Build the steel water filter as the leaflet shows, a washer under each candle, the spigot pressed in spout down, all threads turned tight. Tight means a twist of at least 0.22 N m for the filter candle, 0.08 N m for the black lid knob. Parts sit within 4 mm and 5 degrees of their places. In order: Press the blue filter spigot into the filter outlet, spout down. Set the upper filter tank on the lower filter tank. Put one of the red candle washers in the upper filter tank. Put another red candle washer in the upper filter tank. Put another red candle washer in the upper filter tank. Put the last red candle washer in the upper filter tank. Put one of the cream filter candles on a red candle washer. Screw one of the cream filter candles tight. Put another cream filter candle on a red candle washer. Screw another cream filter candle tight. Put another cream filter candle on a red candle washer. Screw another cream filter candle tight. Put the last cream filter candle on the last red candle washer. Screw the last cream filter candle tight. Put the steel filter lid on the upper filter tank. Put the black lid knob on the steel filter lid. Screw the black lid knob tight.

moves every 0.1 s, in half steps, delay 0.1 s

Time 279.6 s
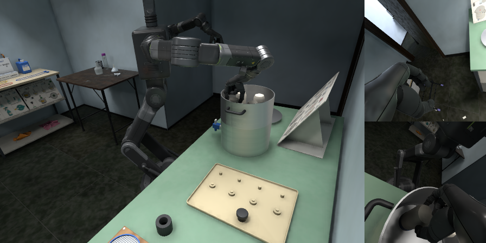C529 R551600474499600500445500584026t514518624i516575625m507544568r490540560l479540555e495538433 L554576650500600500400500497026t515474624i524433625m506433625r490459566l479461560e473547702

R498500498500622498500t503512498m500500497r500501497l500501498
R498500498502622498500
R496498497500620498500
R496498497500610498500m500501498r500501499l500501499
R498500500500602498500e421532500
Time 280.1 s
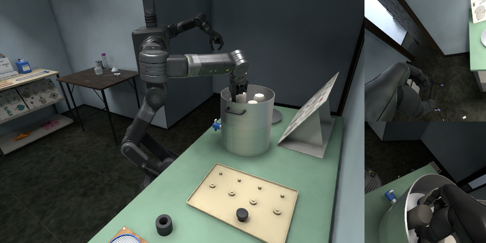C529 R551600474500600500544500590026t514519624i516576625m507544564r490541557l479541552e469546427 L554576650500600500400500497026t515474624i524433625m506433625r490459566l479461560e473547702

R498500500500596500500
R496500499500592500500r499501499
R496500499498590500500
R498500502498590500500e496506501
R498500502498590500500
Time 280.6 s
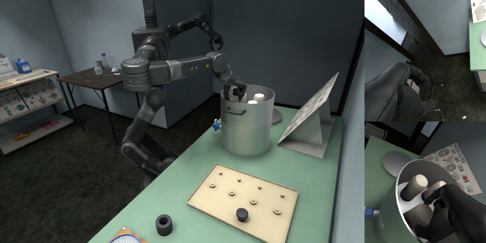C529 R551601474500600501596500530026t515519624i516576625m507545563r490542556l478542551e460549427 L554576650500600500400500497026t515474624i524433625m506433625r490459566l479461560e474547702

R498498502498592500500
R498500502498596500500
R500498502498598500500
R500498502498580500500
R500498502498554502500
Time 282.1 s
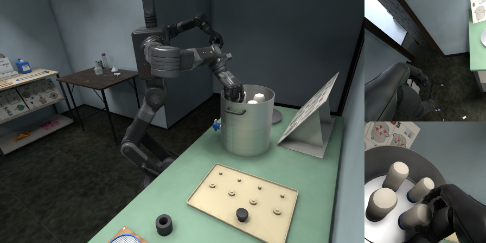C529 R550601474501600499566499425025t513520624i522574626m507545563r490543556l478541551e488540430 L554576650500600500400500497026t515474624i524433625m506433625r490459566l479461560e474547702

R500502502500526500500
R498504500500526502500t509537487i503462486
R498504500500526502500
R500502500500526502500
R500502500500526500500
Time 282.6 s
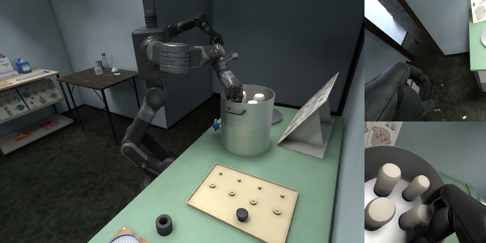C529 R550601474501600499548499412025t516520624i517575625m507545563r490543556l478541551e495539433 L554576650500600500400500497026t515474624i524433625m506433625r490459566l479461560e474547702

R500504500500528500500
R500504500500528500500
R500502500500526502500
R500502500500522502500
R500502500500516500500
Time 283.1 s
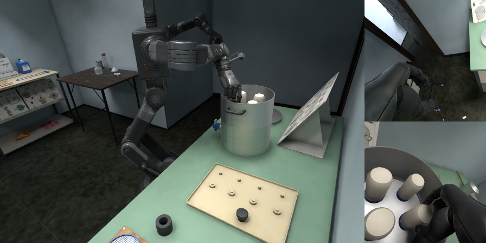C529 R551601474500600499528499404025t513520624i518575625m507545563r490543556l478541551e500538436 L554576650500600500400500497026t515474624i524433625m506433625r490459566l479461560e474547702

R498504500500512500500t511537487
R498504500500510500500
R498502500500510502500
R500498500500498500500t513537487
hold
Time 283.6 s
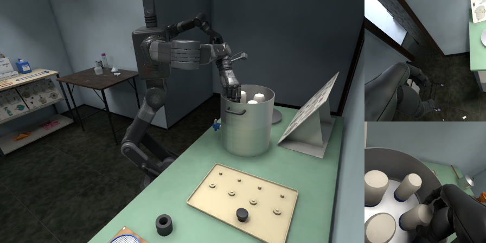C529 R551601474500600499521499402025t512520624i518575626m507545563r490543556l478541551e502538436 L554576650500600500400500497026t515474624i524433625m506433625r490459566l479461560e474547702

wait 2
Rt513537487
Rt509525493i501473492
Rt502506499i499494499
Rt500499500i500501500
Rt500499500i500501500
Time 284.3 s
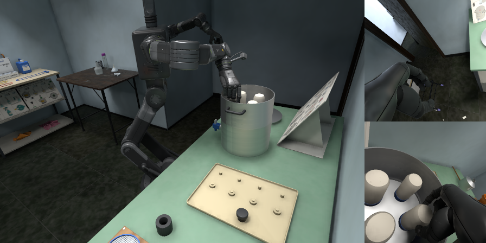C529 R551601474501600499524499403027t513518624i518576626m507545563r490543556l478541551e501538436 L554576650500600500400500497026t515474624i524433625m506433625r490459566l479461560e474547702

Rt501499500i500501500
Rt501498500i500502500
Rt502492500i500507500m500499503r500499502l500499502
Ri498508500m500499507r500500504l500499504
Rt501496500i498504500m500498507r500499504l500499503
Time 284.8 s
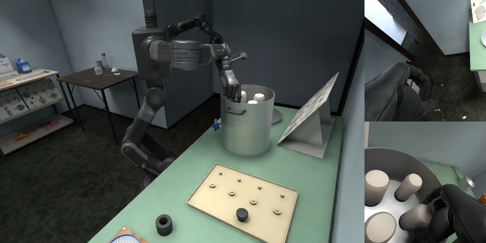C529 R551601474501600499523499403037t514511624i518583626m507544566r490542558l478541553e501538436 L554576650500600500400500497026t515474624i524433625m506433625r490459566l479461560e474547702

Ri498499500m500500506l501498503
Rm500500505r500497504l501498503
Rr500498504l501499503
Rt500501500
Rr500500502l500500502
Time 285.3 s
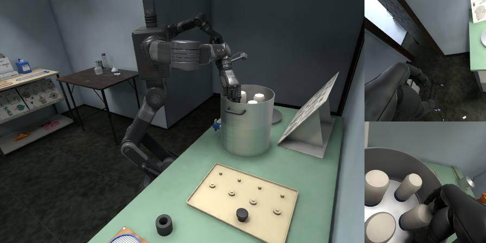C529 R551601474501600499523499403037t515511624i516583626m507543574r490540564l479539558e501538436 L554576650500600500400500497026t515474624i524433625m506433625r490459566l479461560e474547702

R500496500r500500502
R500486500
R500474500500494500500
R500458498500474500500
R500448498500454500500
R498446500500440500500
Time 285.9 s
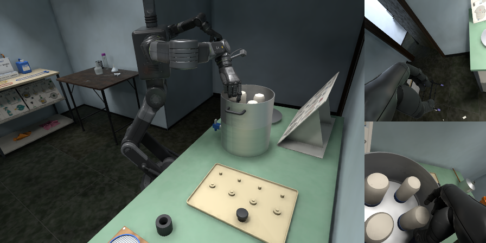C529 R551595474501600499534499406037t515511624i516583626m507543574r490540566l478538559e496537434 L554576650500600500400500497026t515474624i524433625m506433625r490459566l479461560e474547702

R498450500500440500500t500504500i499497499
R502460502500454500500t500509500i499491499
R512470514500472500500t500512500i499488500
R531482537t500511500i500488500
R553490563500494500500t500509500i500490500e582464535
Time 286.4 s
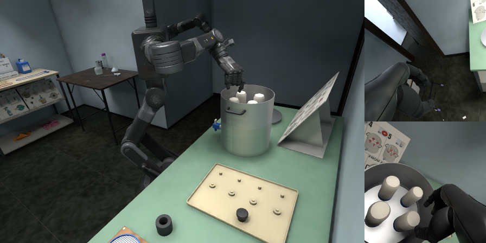C529 R552584476501600499566499425022t515521624i515572625m507543574r490540566l478538559e490537432 L554576650500600500400500497026t515474624i524433625m506433625r490459566l479461560e474547702

R570498584t500504500i500495500e607456553
R578500597500498500500t500502500i500497500
R580502601500498500500t500499500i500499500
R580502599502496500500t501506498i501492498m499500499r500501499l501501499
R577508595502496500500t500502500i500499500m499500501r500501500l501501500
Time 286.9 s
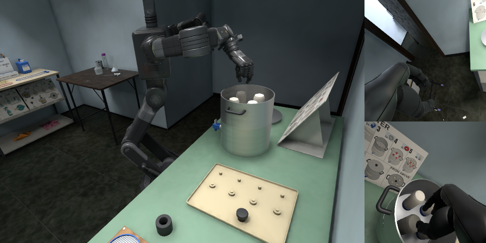C529 R570584498501600499569499427012t515527624i515565625m507543574r490540566l478538559e518529449 L554576650500600500400500497026t515474624i524433625m506433625r490459566l479461560e474547702

R566514583t501505499i501495499m499500500e575496580
R551518566500498498500t500497501i500503501m500500501e555498565
R541522551500498498500t500500501i500499500
R538530544t499498501i499503501r500499500
R539538547502498498500
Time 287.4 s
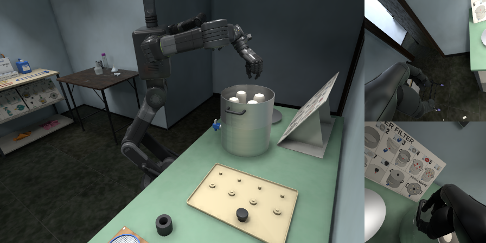C529 R584589516500600499570500429009t515529624i516562625m506543574r490541566l479539559e532530466 L554576650500600500400500497026t515474624i524433625m506433625r490459566l479461560e474547702

R539544548
R537546546500498500500
R532546541
R530552539500498500500t500501500e525524550
R532570541
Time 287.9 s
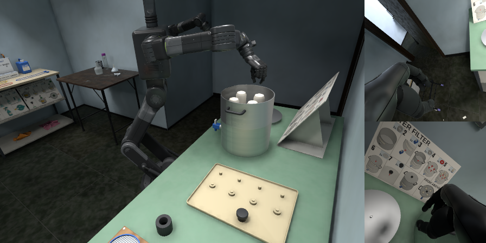C529 R594601528499600499571500429010t515529624i515564626m506543574r490540566l479539559e540536479 L554576650500600500400500497026t515474624i524433625m506433625r490459566l479461560e474547702

R536590544500498498500
R536608544
R532614539502498498500e516570565
R529614537e508568564
R525608532500498498500e504568567
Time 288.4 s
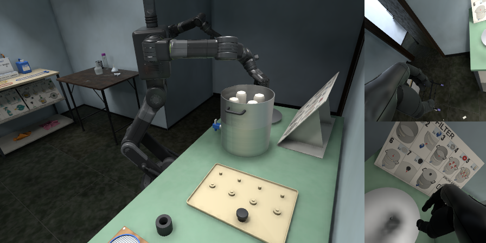C529 R603625539499600500572500430009t515530624i515564626m506543574r490540566l479539559e545552495 L555576650500600500400500497026t515474624i524433625m506433625r490459566l479461560e474547702

R522590528e499560561
R515564519
R507532509
hold
hold
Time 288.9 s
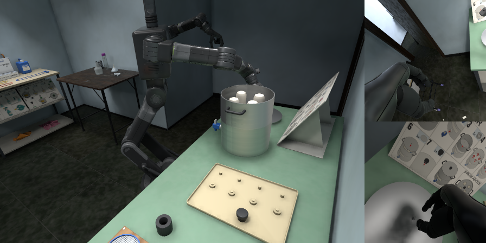C529 R607642545500600500572500431009t515530624i515564626m506543574r490540566l479539559e545561505 L554576650500600500400500497026t515474624i524433625m506433625r490459566l479461560e474547702

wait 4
R498496498
hold
hold
hold
R497516495502498500500
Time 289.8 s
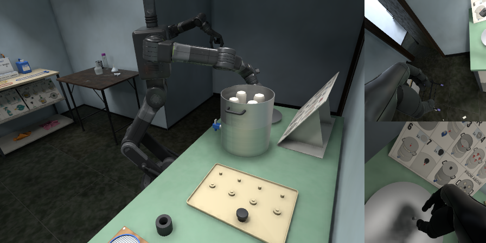C529 R607642545500600500572500431009t515530624i515564626m506543574r490540566l479539559e545561504 L554576650500600500400500497026t515474624i524433625m506433625r490459566l479461560e474547702

R497534495502496500500
R497540495
R496534499t500503500i500496500
R498526500t500505500i500494500
R498520500t500505500i501494500
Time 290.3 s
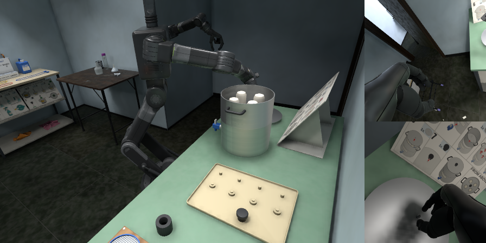C529 R607650544500600500573501432006t515531624i515562626m506543574r490540566l479539559e543567506 L554576650500600500400500497026t515474624i524433625m506433625r490459566l479461560e474547702

Rt500505500i501494500
Rt500505500i501494500
R496502499t500505500i501494500
Rt500501500i500496499
Rt501505498i501493497m500500499r500500499
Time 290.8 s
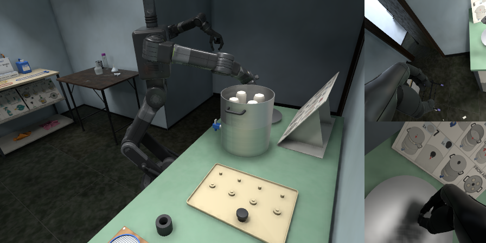C529 R607651544500600500573500432000t515537625i516556627m506543574r490540566l479539559e543567506 L554576650500600500400500497026t515474624i524433625m506433625r490459566l479461560e474547702

Rt501510496i502489495m500500497r500500497l500500497
Rt501513495i502489495
R496502499m500500497r500500497
Rm500500497r500500497l501500498
Rm500500497l501501498
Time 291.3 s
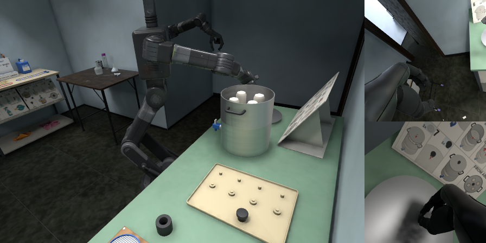C529 R607652544500600500573500432000t515537624i516554626m506543571r490540562l479539556e543567506 L554576650500600500400500497026t515474624i524433625m506433625r490459566l479461560e474547702

Rm500500497r500500497l501501498
Rm500500497r500500497l500500498
hold
R496494499t502511496m500500497r500501498l500500498
R496480499
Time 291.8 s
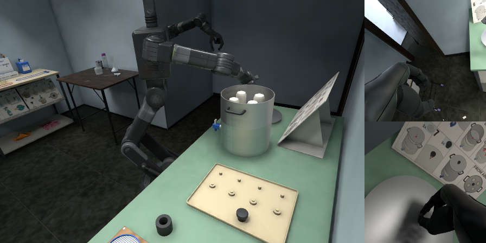C529 R607652544500600500574500432000t515537624i516555626m506544566r490540558l479540553e543567506 L554576650500600500400500497026t515474624i524433625m506433625r490459566l479461560e474547702

R498464500
R500454498m500501498r499501499l500501499e507468491
R498448498
R499440496
R499430496r500501499l500501499
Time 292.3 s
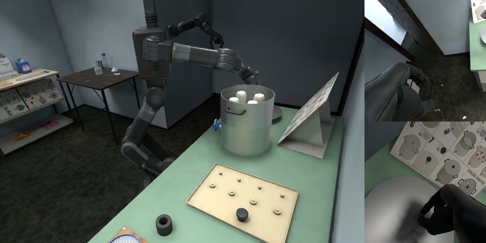C529 R607641544500600500573500432000t515537624i516555626m506545563r490541557l478541551e545561503 L554576650500600500400500497026t515474624i524433625m506433625r490459566l479461560e474547702

R498416498
R497404495e505442479
R497398495e505438483
R497398495e501440482
R495400495e499448482
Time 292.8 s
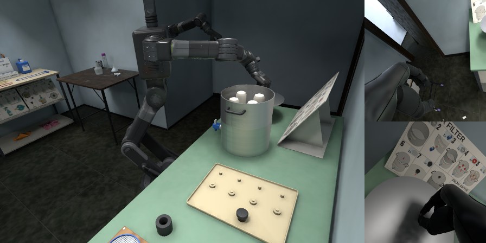C529 R607619544500600500573500432000t515537624i516555625m506545563r490542556l478542551e546547497 L554576650500600500400500497026t515474624i524433625m506433625r490459566l479461560e474547702

R497400495e496448483
R497402495e496448489
R497400495e495446493
R495400493
R493414491
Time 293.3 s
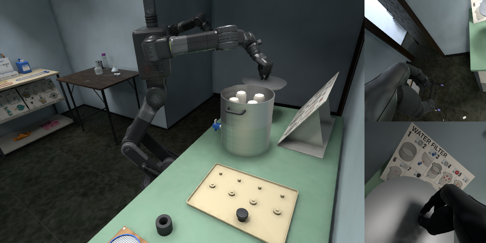C529 R606595543500600500573500432000t515537624i516555626m506545563r490542556l478542551e544534493 L555576650500600500400500497026t515474624i524433625m506433625r490459566l479461560e474547702

R492434489
R487450478
R477460462
R471464453
R469470453
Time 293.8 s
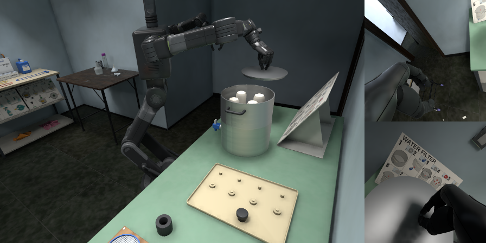C529 R602583536500600500574500432000t515537624i516555625m506545563r490542556l478542551e541528486 L555576650500600500400500497026t515474624i524433625m506433625r490459566l479461560e474547702

R466474446e478480448
R459478435500502500500e471480439
R453482424
R450488417
R448490415
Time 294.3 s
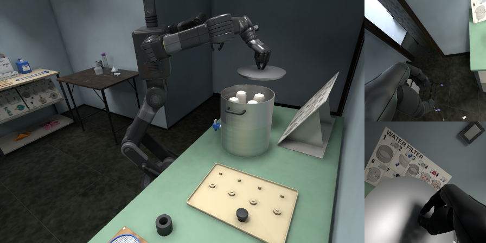C529 R592579520500600501573500432000t515537624i516555625m506545563r490542556l478542551e533525469 L554576650500600500400500497026t515474624i524433625m506433625r490459566l479461560e474547702

R448492415
R448494417500502502500
R446496417e438506428
R448496417e432508429
R448496417e427510432
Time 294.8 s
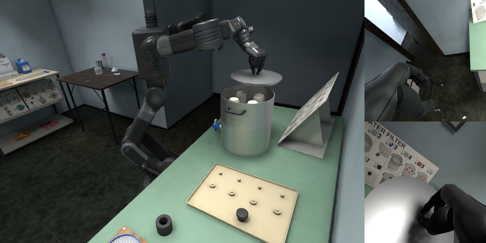C529 R580578500500600501572500431000t515537624i516555625m506545563r490542556l478542551e518527450 L554576650500600500400500497026t515474624i524433625m506433625r490459566l479461560e473547702

R448496417e425514438
R448496417e420518441
R452496420e419522447
R454496428e424522456
R466496446
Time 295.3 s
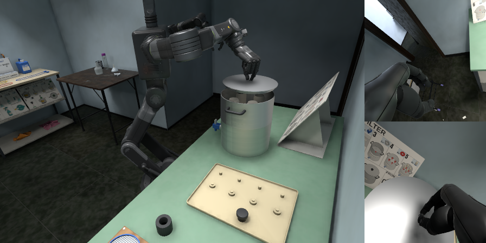C529 R567578480500600501572501431000t515537624i516555626m506545563r490542556l478542551e499532436 L554576650500600500400500497026t515474624i524433625m506433625r490459566l479461560e474547702

R482498473
hold
hold
hold
R500496502500502500500
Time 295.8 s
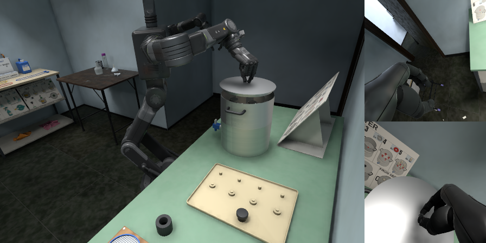C529 R565578476500600500572501431000t515537624i516555625m506545563r490542556l478542551e495534434 L554576650500600500400500497026t515474624i524433625m506433625r490459566l479461560e474547702

hold
R500502500
R500516498
R502524498
R502526500
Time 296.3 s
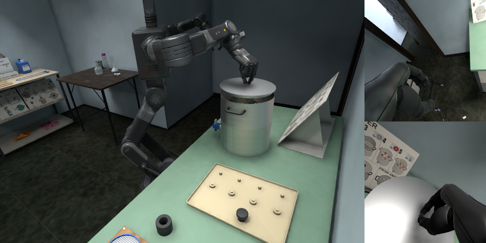C529 R565581476500600500572501430000t515537624i516555625m506545563r490542556l478542551e495534434 L554576650500600500400500497026t515474624i524433625m506433625r490459566l479461560e474547702

R500522500
R500520500
R500518500
R500516502
R498512502
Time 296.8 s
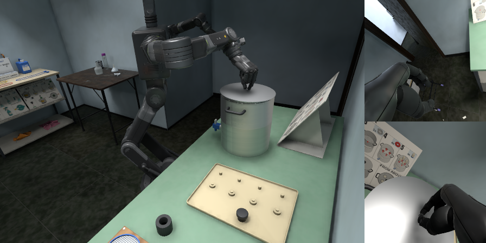C529 R566587476500600501572501430000t515537624i516554625m506545563r490542556l478542551e495536434 L554576650500600500400500497026t515474624i524433625m506433625r490459566l479461560e474547702

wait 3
R500500500t501506498i501494498
Rt500499500i500499500
Ri500501500
Rt500499500i500502500
Rt500498500i500503500
Rt500497500i499503500
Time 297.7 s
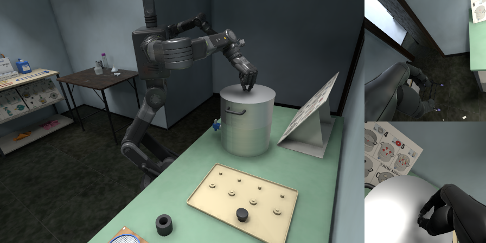C529 R566588476500600500572500430000t515535624i516556625m506545563r490542556l478542551e495536434 L554576650500600500400500497026t515474624i524433625m506433625r490459566l479461560e474547702

Rt500494500i499510500m500500502r500500503l500499503
Rt500496500i498511500m500499507r500499504
R500500498i499510500m500500505r500498507l501498506
Ri499506500m500500503l500499503
Rm500500502r500500504l500500503
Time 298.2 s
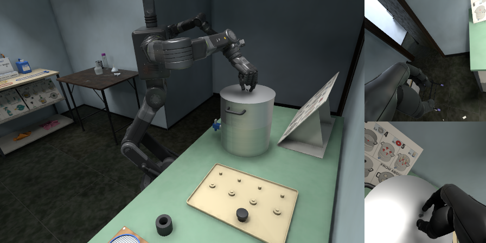C529 R566588476500600500572501430010t515530624i515566625m506544569r490540562l478540556e495536434 L554576650500600500400500497026t515474624i524433625m506433625r490459566l479461560e474547702

Rm500500502r500500502l500500502
R500490500i500501500m500500502r500500502
R500474500i500499500m500500502r500500502
R497456495i500497500m500500502l501500501
R492444487i500496500m500500502
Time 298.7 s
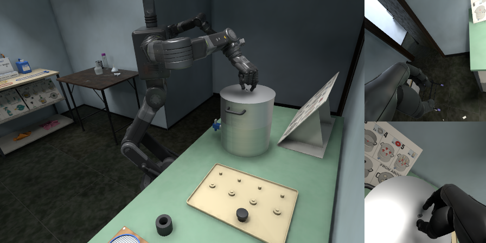C529 R565585476500600500572501430011t515530624i515568625m506544571r490540566l478540558e495536433 L554576650500600500400500497026t515474624i524433625m506433625r490459566l479461560e474547702

R477452466t500491500i500505500m500500502
R458472441500498500500t500485500i500512500l500499501
R442494418t500484500i500514500m500500501
R434506403t500490500
R433520397
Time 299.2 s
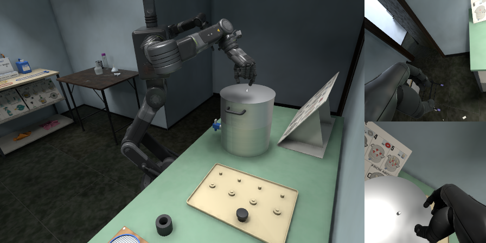C529 R557577463500600501572501431032t515515624i515579625m507544574r490540566l479539560e476542428 L554576650500600500400500497026t515474624i524433625m506433625r490459566l479461560e474547702

R437532395500498500500
R447544397e384554504
R457556398498498500500e401552513
R467568402e417540516
R474576403e432530518
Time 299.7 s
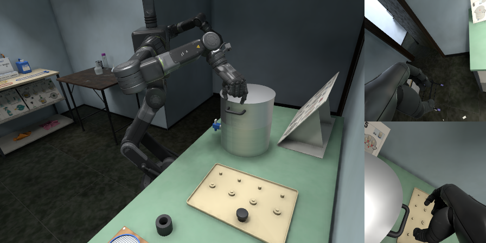C529 R543588437500600500573500432035t515512624i515581625m507544574r490540566l479539560e449554429 L554576650500600500400500497026t515474624i524433625m506433625r490459566l479461560e474547702

R478582404
R482580406500498500500
R484582405
R489578401e491506503
R497574400e509502497
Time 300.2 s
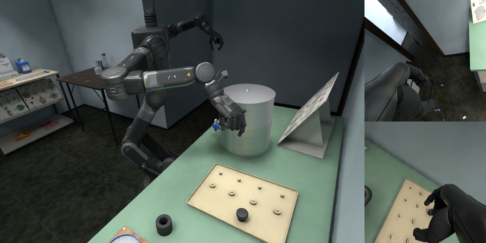C529 R537608413499600501574501433035t515512624i515581625m507544574r490540566l479539560e440557432 L554576650500600500400500497026t515474624i524433625m506433625r490459566l479461560e473547702

R501574401e521498493
R507572400498498500500e536490489
R508572398
R509570400e574468481
R508566408e588458483
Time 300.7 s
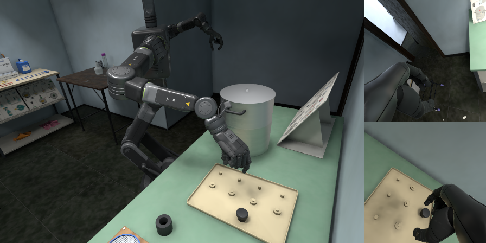C529 R537627387499600501575501434035t515512624i515581625m507544574r490540566l479539560e451553429 L554576650500600500400500497026t515474624i524433625m506433625r490459566l479461560e474547702

R510556419e597464489
R510538437498500498500e586478495
R509528455
R507520467
R505510481
